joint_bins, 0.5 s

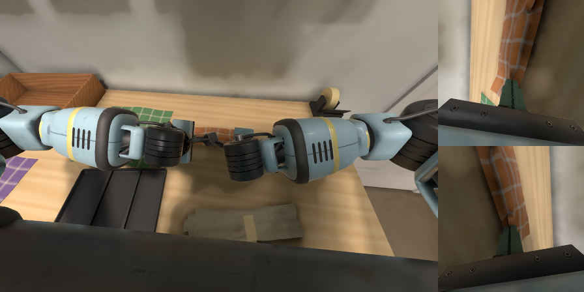R joints 115 18 -102 119 36 -94 17, 504 -36 23, 69 -4 -73, 73 -3 69, 2. L joints 113 38 -100 128 33 -83 4, 513 122 25, 67 -4 -74, -74 4 -67, 2. Torso joints 342. Base. Head 5 55. Camera 207 6 432, 57 5 -82, 9 -100 0

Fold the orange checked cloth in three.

130 129 130 127 130 129 126 39 129 128 129 126 129 129 126 40 128 128 128 128 128 128
